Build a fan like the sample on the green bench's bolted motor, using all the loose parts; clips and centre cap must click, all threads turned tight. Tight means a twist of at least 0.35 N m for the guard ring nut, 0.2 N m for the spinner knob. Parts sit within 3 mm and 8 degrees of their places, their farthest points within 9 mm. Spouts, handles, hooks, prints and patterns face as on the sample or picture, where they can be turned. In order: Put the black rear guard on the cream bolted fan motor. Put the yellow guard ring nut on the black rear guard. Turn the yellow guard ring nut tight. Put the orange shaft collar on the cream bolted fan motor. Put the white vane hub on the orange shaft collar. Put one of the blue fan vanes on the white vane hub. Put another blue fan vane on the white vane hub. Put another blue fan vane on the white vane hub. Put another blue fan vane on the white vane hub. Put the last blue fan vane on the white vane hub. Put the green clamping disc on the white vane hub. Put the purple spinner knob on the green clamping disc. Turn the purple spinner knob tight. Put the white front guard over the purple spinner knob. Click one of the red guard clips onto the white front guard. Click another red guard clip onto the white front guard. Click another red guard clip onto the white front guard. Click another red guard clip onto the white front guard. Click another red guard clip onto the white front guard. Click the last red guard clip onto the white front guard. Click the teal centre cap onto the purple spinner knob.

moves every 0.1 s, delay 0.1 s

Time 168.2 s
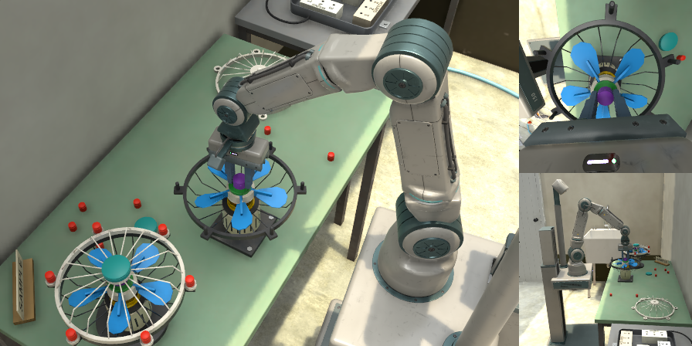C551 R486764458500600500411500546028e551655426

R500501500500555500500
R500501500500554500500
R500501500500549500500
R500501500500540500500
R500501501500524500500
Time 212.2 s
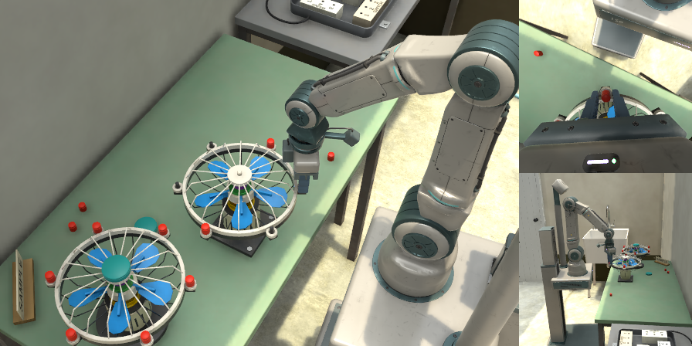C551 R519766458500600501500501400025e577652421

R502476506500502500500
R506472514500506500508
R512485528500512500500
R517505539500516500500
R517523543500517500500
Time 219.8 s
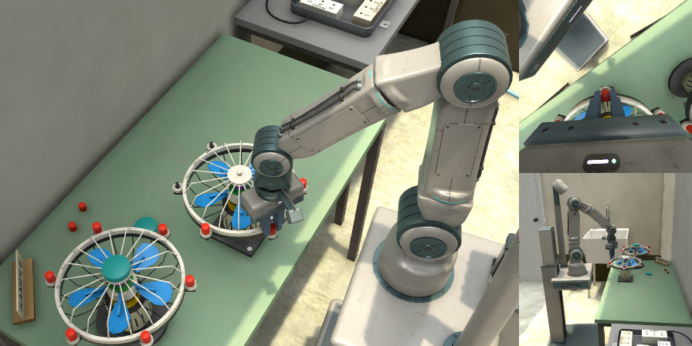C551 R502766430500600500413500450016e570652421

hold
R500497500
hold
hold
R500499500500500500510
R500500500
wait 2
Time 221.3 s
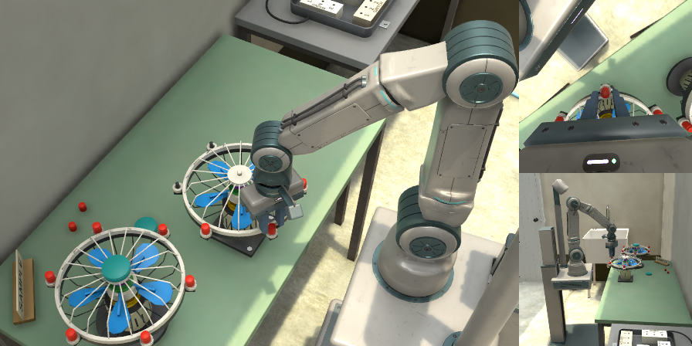C551 R502763430500600500413500450026e573652421

R501470500
R500477501
R500486501
R500494500
hold
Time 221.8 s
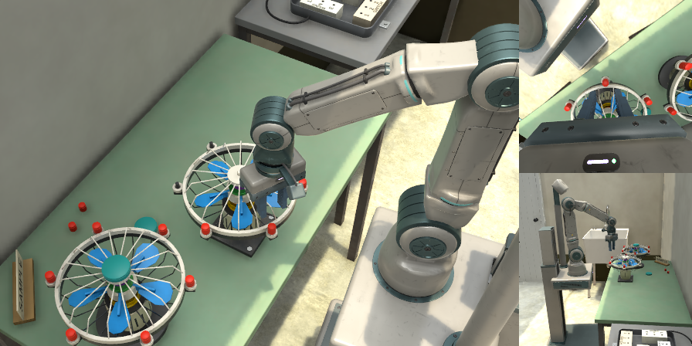C551 R502749430500600500413500450034e581652419

hold
hold
B504500500
B516500500
B531500500
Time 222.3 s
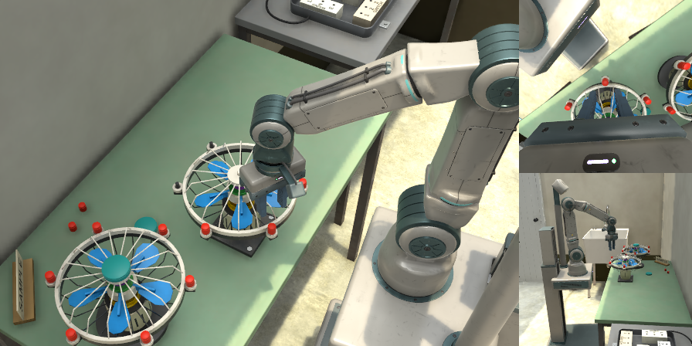C551 R501748430500600500413500450034e581652419

B539500499
B534500499
B519500499
hold
hold
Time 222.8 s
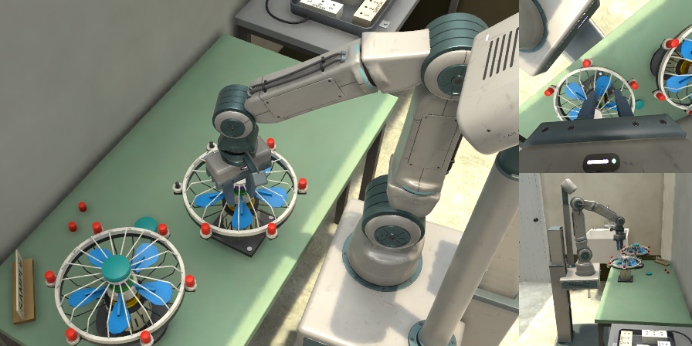C551 R487748436500600500413500450034e566652425

hold
hold
hold
hold
R494501501
R487501503500499500500
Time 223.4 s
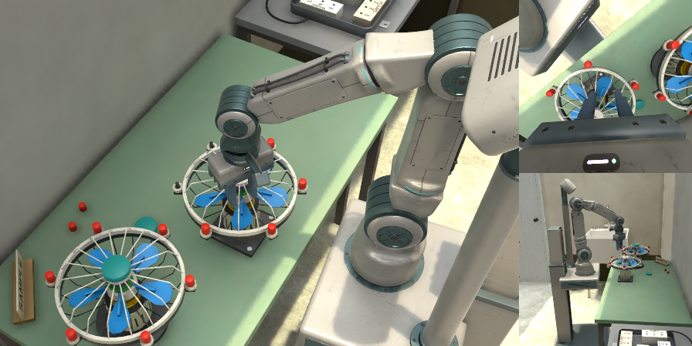C551 R488748436500600500413500450034e567652425

R475502506500498500500
R465504508500497500500
R454505510500496500500
R448506511500495500500
R447508512500495500500
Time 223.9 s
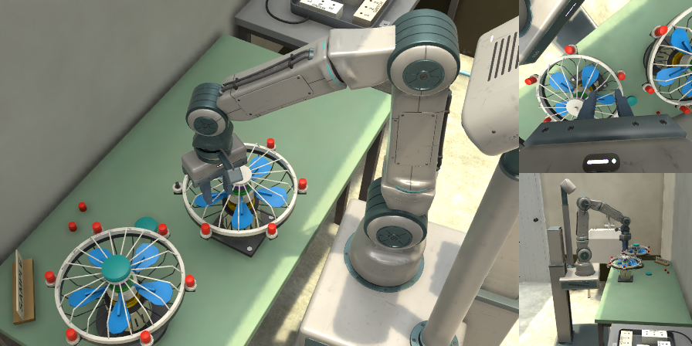C551 R476749438500600500415500447034e551652428

R447511512500495501500
R449515512500496501500
R450520511500496501500
R452525511500496501500
R454528510500496501500
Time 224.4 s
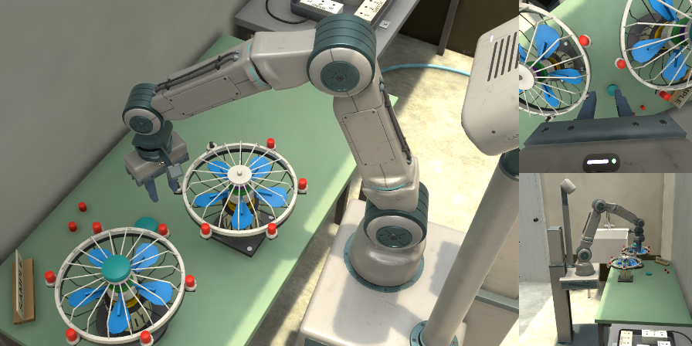C551 R448755444500600500420500440034e524659434

R455530510500496501500
R455531510500496500500
R455531510501496500500
R455531510501496501500
R456531510500496501500
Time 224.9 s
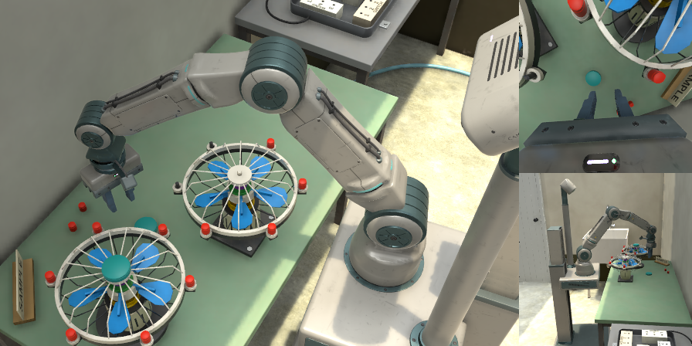C551 R422772450501600500425500434034e500675440

R456531510500496501500
R455531510500496501500
R456531509500496501500
R461529508500496501500
R468526507500497501500
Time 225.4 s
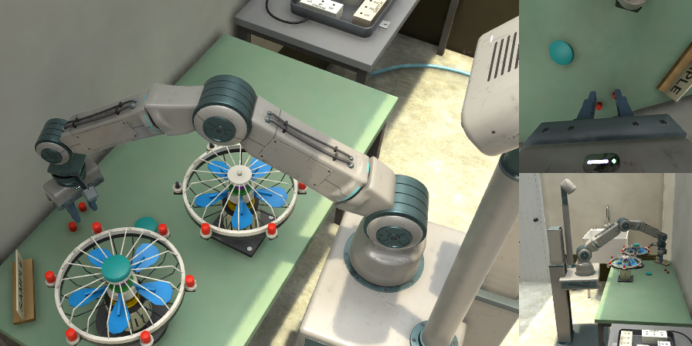C551 R401787455500600500429500429034e480699444

R481520504
R492516502
hold
R500502500
hold
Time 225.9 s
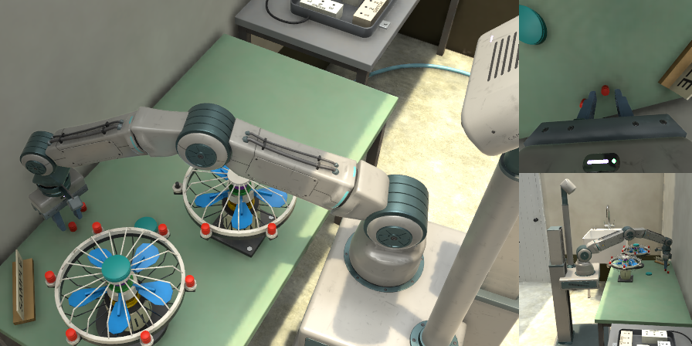C551 R389799458500600500432500427034e473714445

hold
R500503500
R501506500
R501509501
R500510501
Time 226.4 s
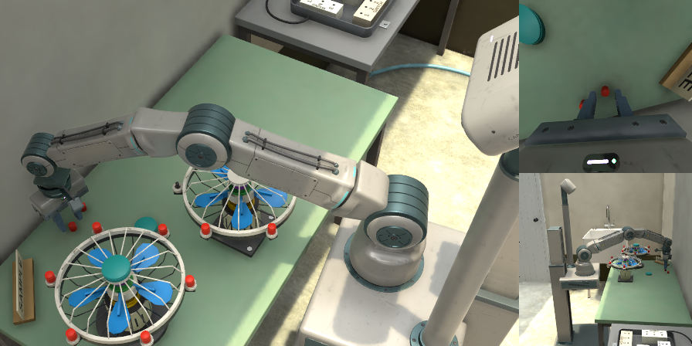C551 R389800458499600500432499427034e473714445

R500510500
R500507500
R500503500
hold
hold
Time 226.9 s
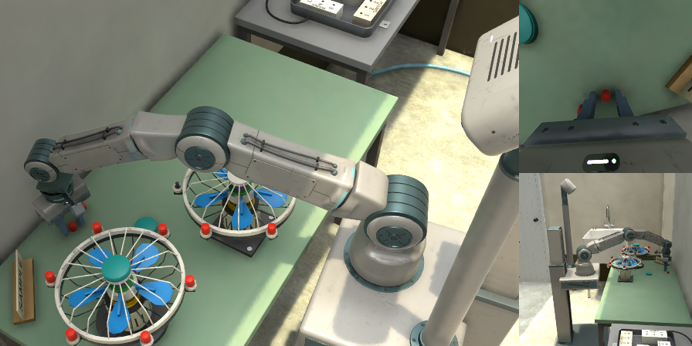C551 R390804458499600500432499427034e472716445

R500500500500500500466
hold
hold
hold
R500499500
R501494500
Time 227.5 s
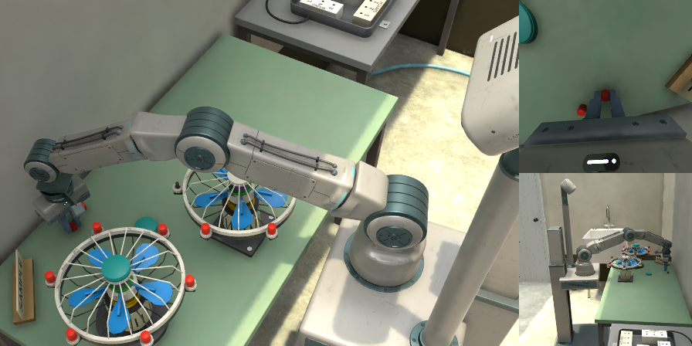C551 R389804458499600500432499427015e472716445

R503487500500499500500
R511477500500496500500
R522469500500493500500
R533464500500489500500
R541464501500486499500
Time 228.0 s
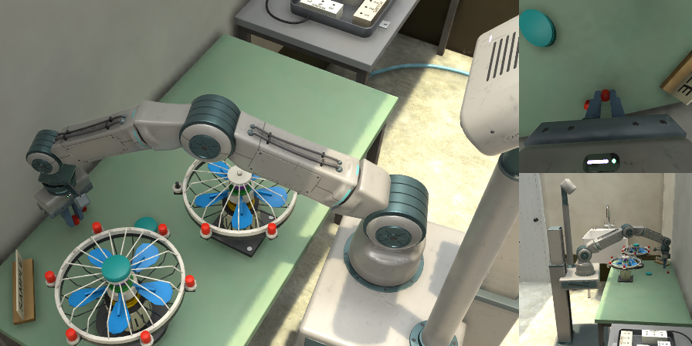C551 R394796458499600500436499423015e476706445

R545465501500485499500
R546466500500485499500
R547466500500485499500
R547467500500485499500
R546467501500484499500
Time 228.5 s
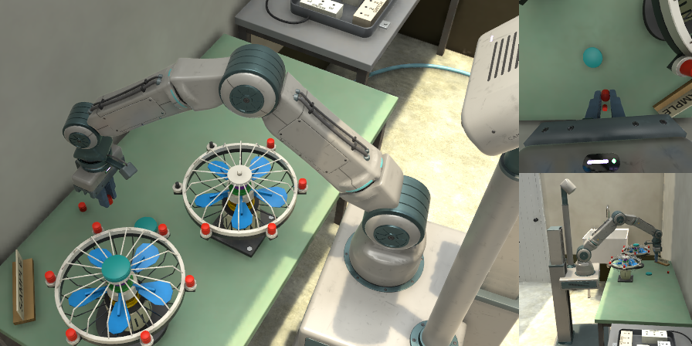C551 R417777458499600500458500409015e496680446

R547467501500484499500
R548469501500484499500
R549472500500484500500
R546480500500484500500
R540489500499486499500
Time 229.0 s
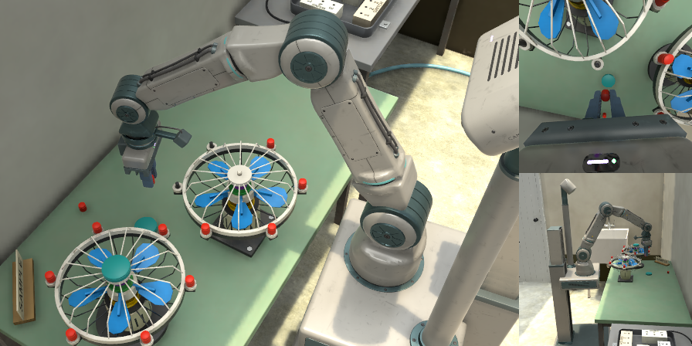C551 R439762458499600501483501401015e520662443

R524501501499492499500
R509509501500497499500
R501509500
hold
hold
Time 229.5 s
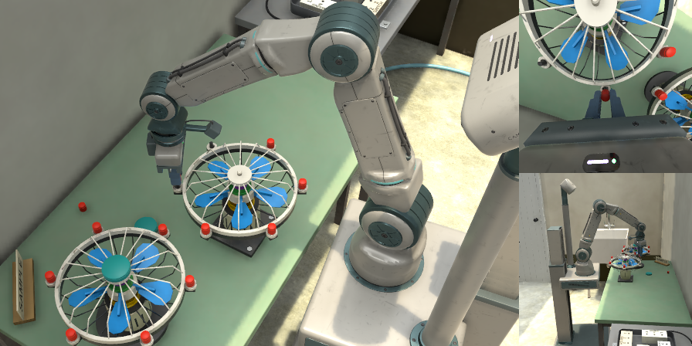C551 R453761458500600500500500400015e528658442

hold
R499503500
R499506500
R500509500
R500510500
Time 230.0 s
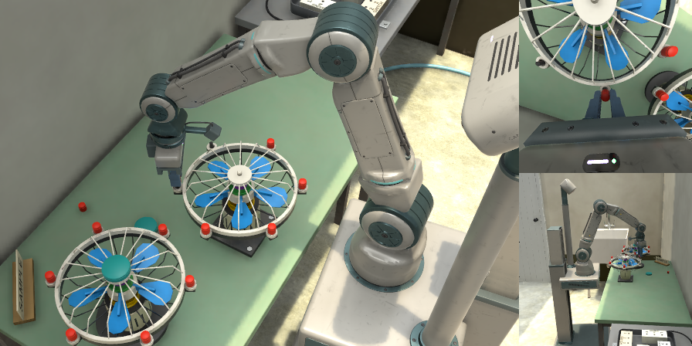C551 R453762458500600500500500400015e528659442

R500512500
R500513500
R500513500
R501515500
R501516500
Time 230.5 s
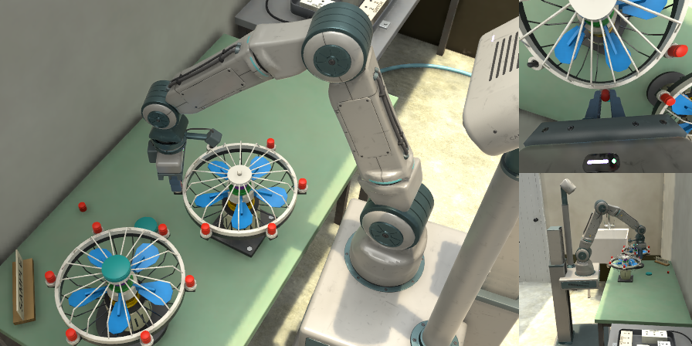C551 R453766458499600501500501400015e526660443

hold
R501512500
R501507500
R501503500
R501499500
hold
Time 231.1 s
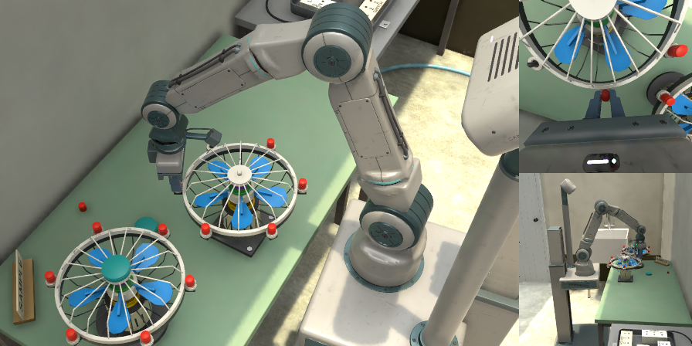C551 R453766458499600500500500400015e526660443

R501498500
hold
hold
R500499500500500500510
R500500500
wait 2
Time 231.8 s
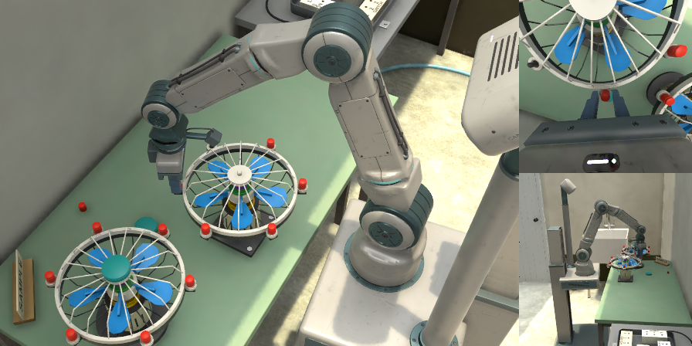C551 R453766458499600500500500400025e526659443

hold
hold
R500494500
R499488501
R491483502500502500500
R479484505500504500508
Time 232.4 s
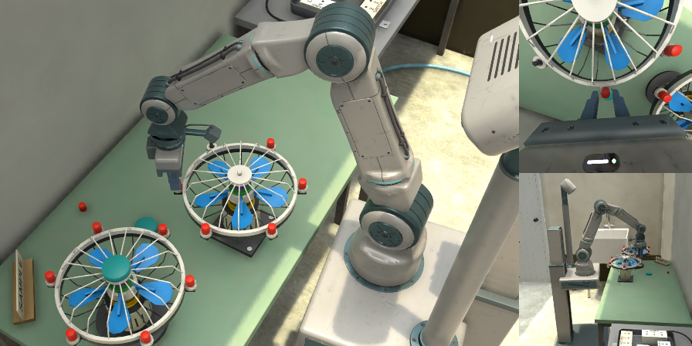C551 R453763458499600500500500400025e527659442

R465498508500506500500
R456514510500508500500
R452526510500509500500
R453530510500509500500e456532516
R455531510500509500500
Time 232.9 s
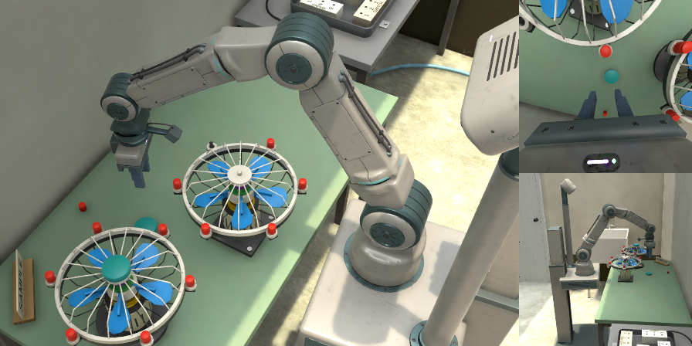C551 R432767463500600500486500401033e512667447

R455532511500509501500
R455533510500509501500
R456533510500509501500
R455532510500508501500
R456532510500508501500
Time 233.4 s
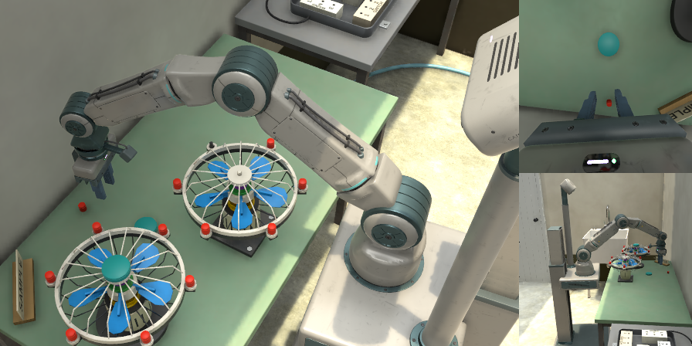C551 R411782468500600500472500404033e490688452

R460531509500507501500
R467528507501506500500
R480522505501504500500
R492516501500502501500
R499507501
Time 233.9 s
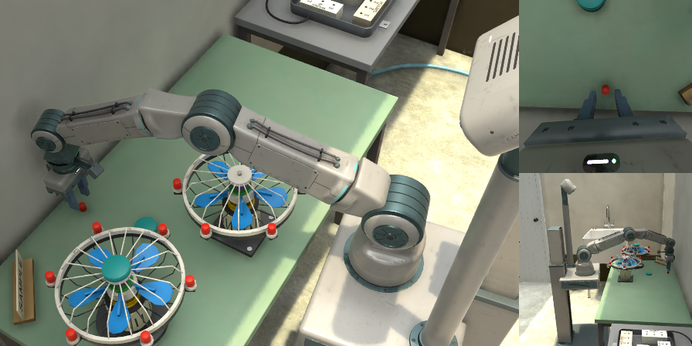C551 R393798472501600500461500408033e475713453

hold
hold
hold
R500503500
R500506500
R500509500
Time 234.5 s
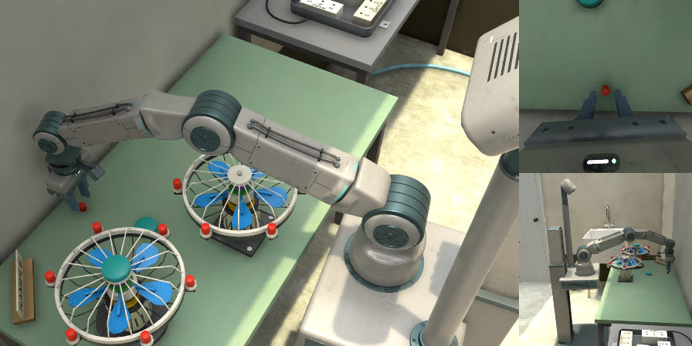C551 R393799472499600500460500408033e475714454

R500510500
R500509500
R500507500
R500504500
hold
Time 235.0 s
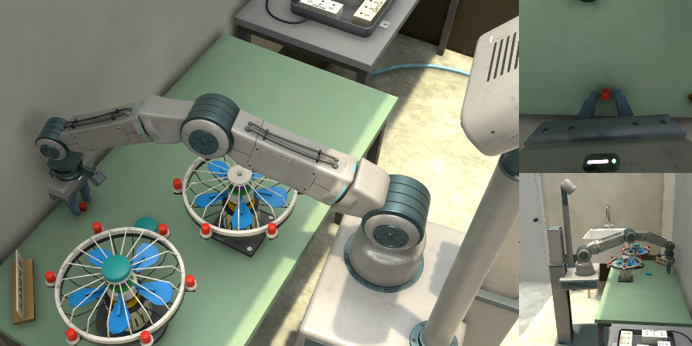C551 R392803472500600500460500408033e474716454

hold
R501500500500500500467
hold
hold
hold
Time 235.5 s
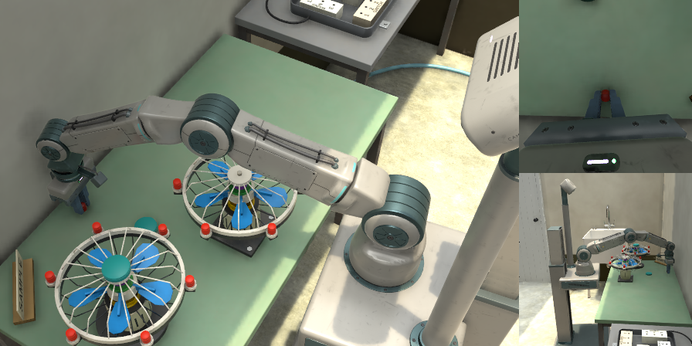C551 R393804472500600500460500408015e474716454

R500496500
R500490500
R507483502500502500500
R520476504500505500500
R533471506500508500500
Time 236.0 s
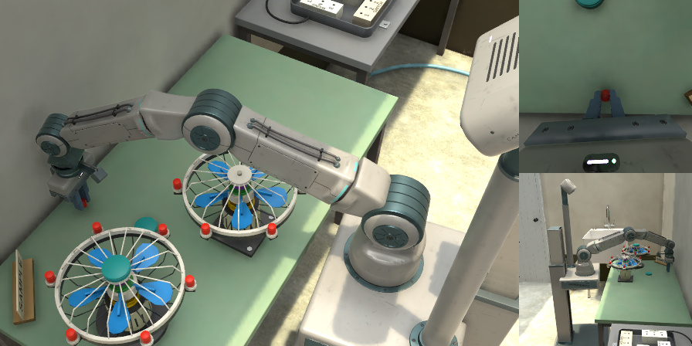C551 R395799472500600500458500409015e475713454

R542469508500509500500
R547470509500511499500
R549470510500512499500
R548470509500512499500
R548469509500511500500
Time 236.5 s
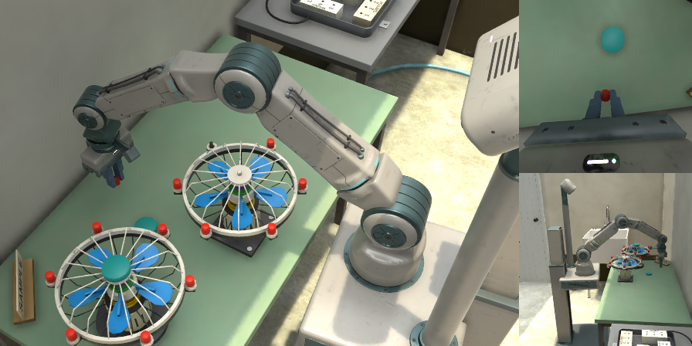C551 R415785476499600500444500417015e491687454

R548469510500511500500
R548470510500512499500
R547470509499511499500
R547470509499511499500
R549471510500512499500
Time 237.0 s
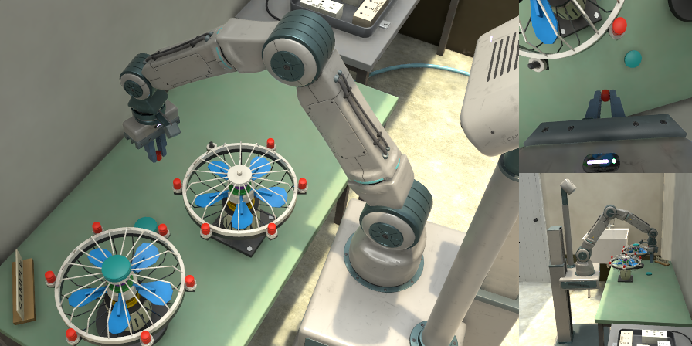C551 R442768481499600500427499432015e512668450

R550474510500512499500
R548481509500512500500
R545490509500511500500
R532500506500508499500
R516508503
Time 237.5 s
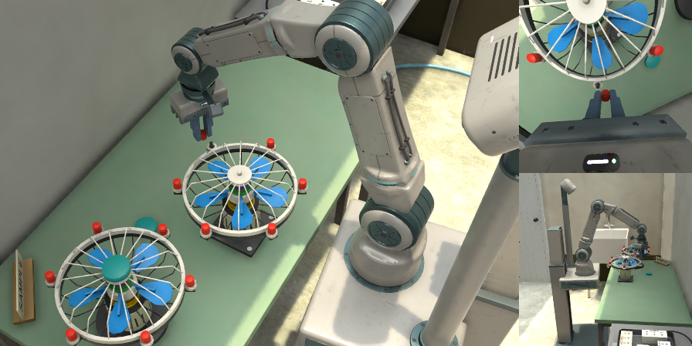C551 R467758486499600501414500449015e532658444

R504511501
R500506501500500500500
R500501500
hold
hold
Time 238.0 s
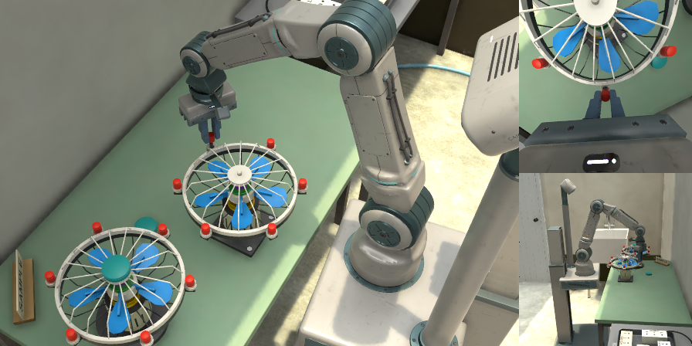C551 R470761487500600500413500450015e533657444

R499503500
R500507500
R500509500
R500510500
R500511500
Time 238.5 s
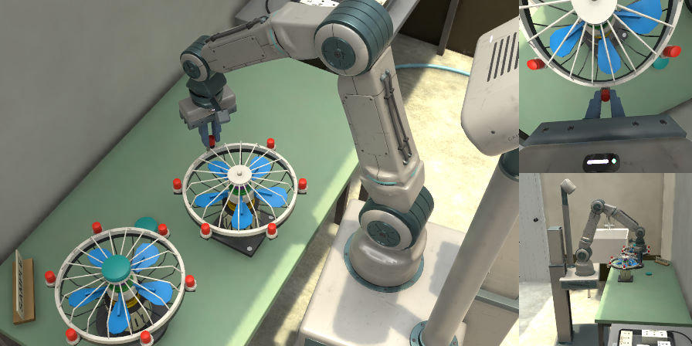C551 R469763487500600500413500450015e532658445

R500513500
R500513500
R500515499
hold
hold
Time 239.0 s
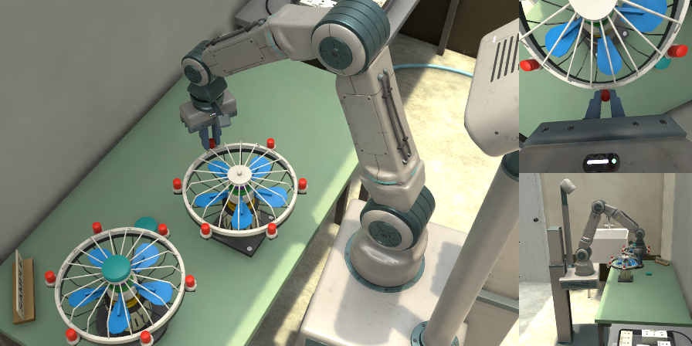C551 R469766487499600501413500450015e531658446

R500511499
R500507499
R500503499
R500499499
R500498499
hold
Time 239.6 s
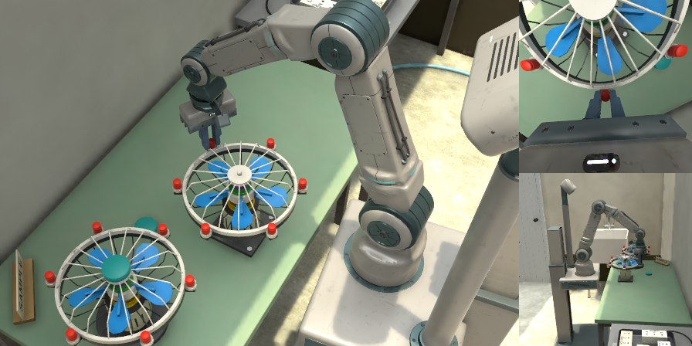C551 R469766487500600500413500450015e531659445

hold
R500499499500500500510
hold
R500500500
hold
hold
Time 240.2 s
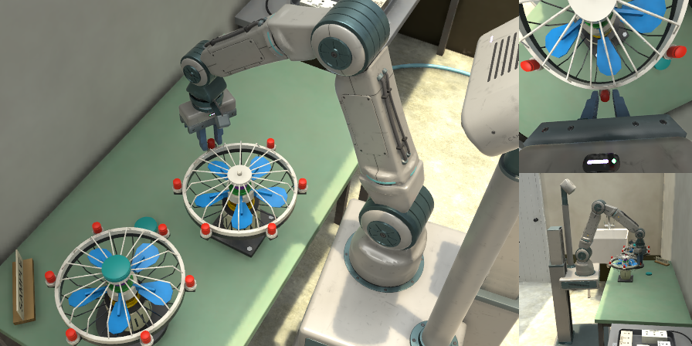C551 R469766486500600501413500450025e531658445

hold
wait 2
R500495500
R500488500
R498477498
R494470495500499500540
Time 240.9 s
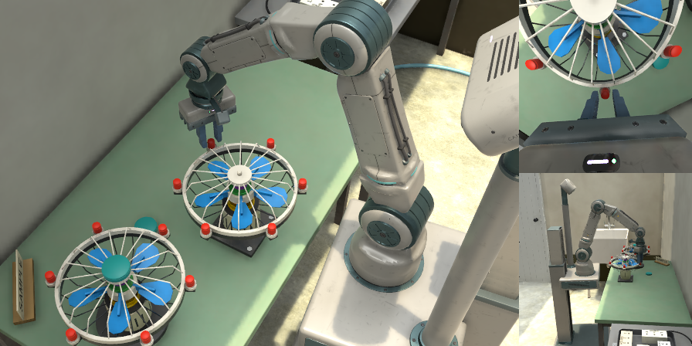C551 R469763486500600500413500450025e532658445

R481472485500496500540
R468481476500494500526
R459492470500493500500
R458500469500493500500
R462511471500493500500
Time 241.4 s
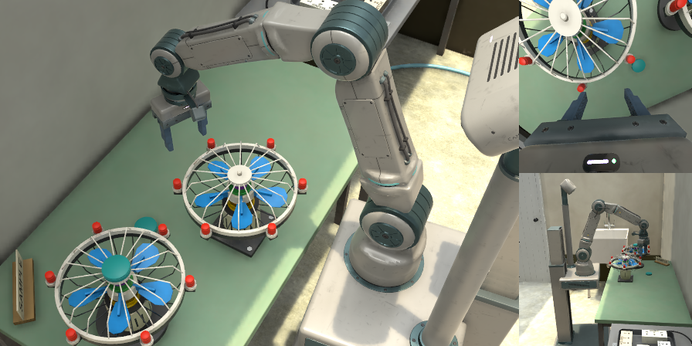C551 R457752478500600501417500444069e530658442

R466523474500494500500
R473535480500495500500
R479543484500496500500
R483547487499497501500
R483548488499497501500
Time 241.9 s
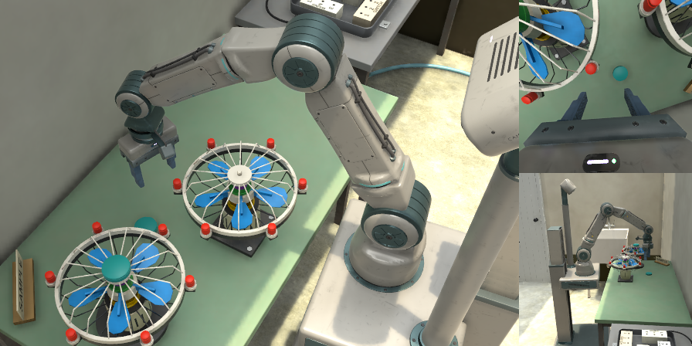C551 R441766465500600501423501436069e515665443

R484548488500497501500e470521507
R484547488500497500500
R486543489500497500500
R489537492
R494526495
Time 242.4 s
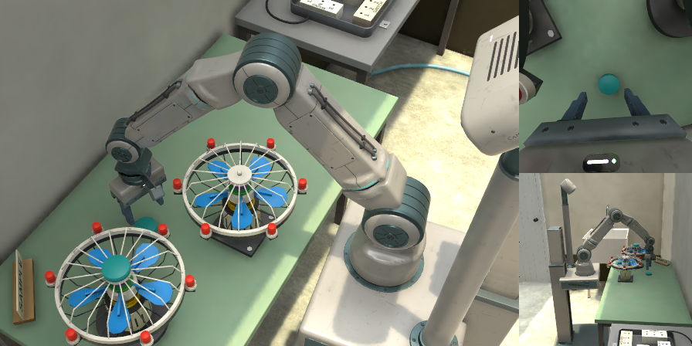C551 R432793458500600500427500431069e500676446

R498515499
R500507500
hold
hold
hold
R500503500
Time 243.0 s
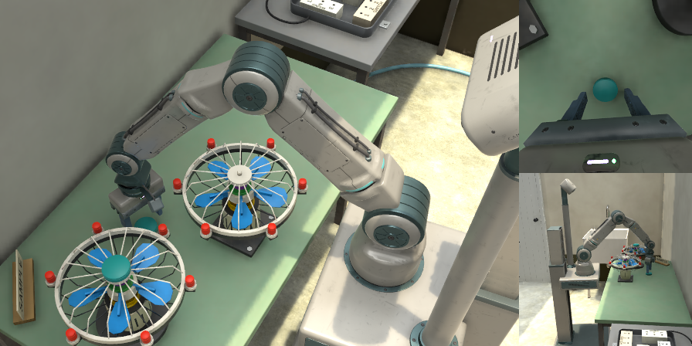C551 R431799457500600500427500431069e495680446

R500507500
R500510500
R501511500
R500510500
R500508501
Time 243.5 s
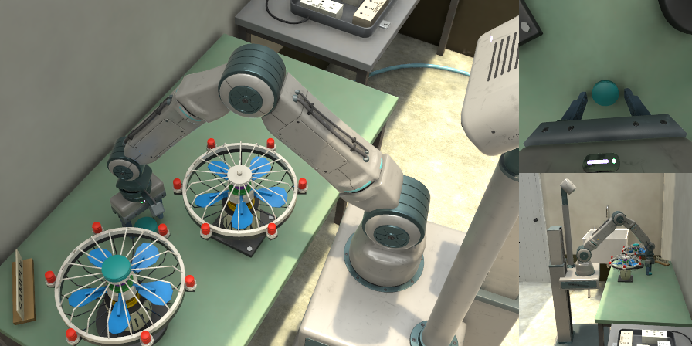C551 R431803457500600500427500431069e493682446

hold
R501502500
hold
R500500500500500500460
R500500500500500500460
R500500500500500500460
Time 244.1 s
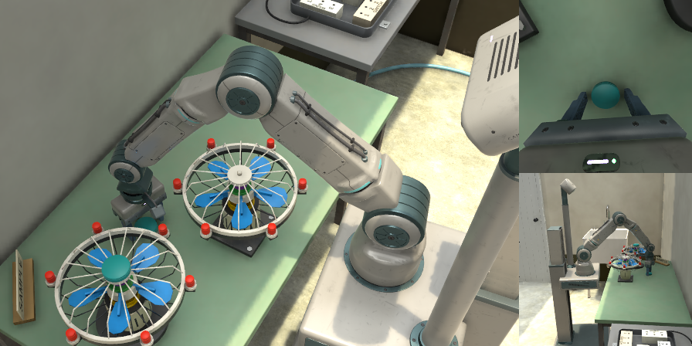C551 R431805458500600500427500431060e492683447

R500500500500500500490
R500496500500500500490
R500491500500500500490
R501479500
R502466500
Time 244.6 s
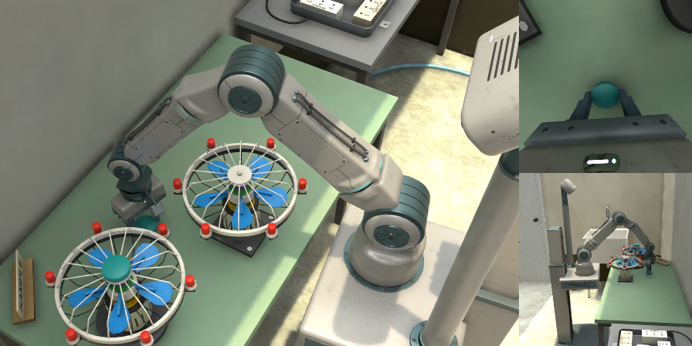C551 R431802457500600500427500431050e493682446

R505454500
R509448500
R512445500500499500500
R514444500
R515445501
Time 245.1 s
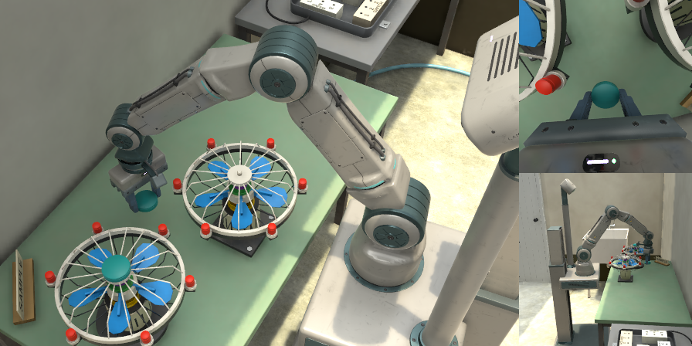C551 R435777458499600500428500431050e506670443

R517446501
R525452500500499500500
R537463500
R548476500500498499500
R554487501500498499500
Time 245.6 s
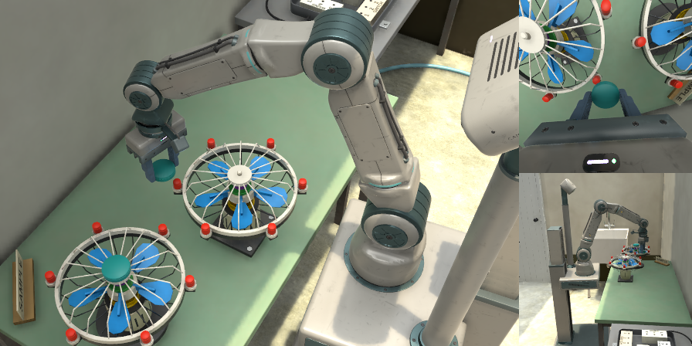C551 R449753458499600500429500430050e526659438

R556494501500498499500
R557496501500498500500
R555497501500498500500
R550499501
R537504501500499499500
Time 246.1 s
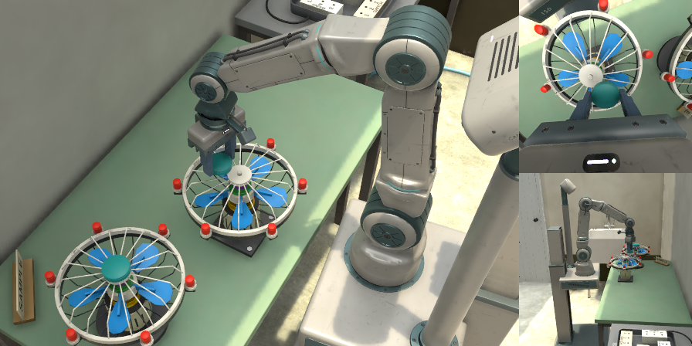C551 R478749458499600501431500427050e551652430

R519509500
R505510500
hold
R500501500
hold
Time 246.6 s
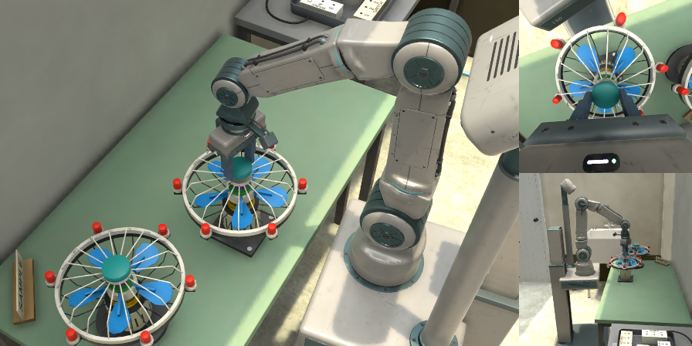C551 R486753458500600501432500427050e558652428

hold
R500504500
R500507500
R500510500
R499512500
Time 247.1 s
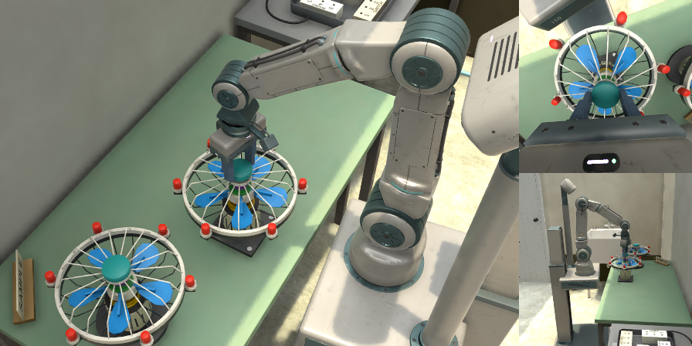C551 R486754458500600501432500427050e557652428

R500513500
R500513500
R500514500
hold
R500510500
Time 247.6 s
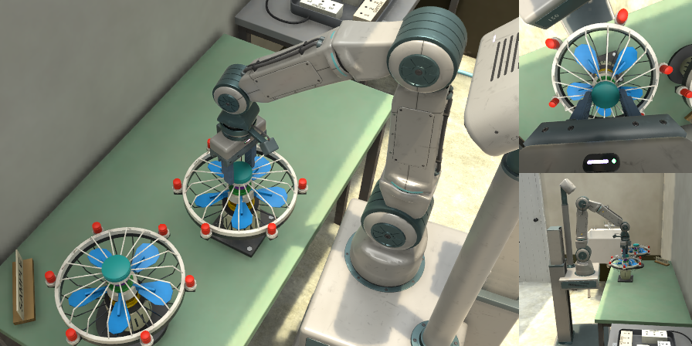C551 R486756458499600501432500427050e555652429

R500506501
R500502501
R500499501
R500498500
hold
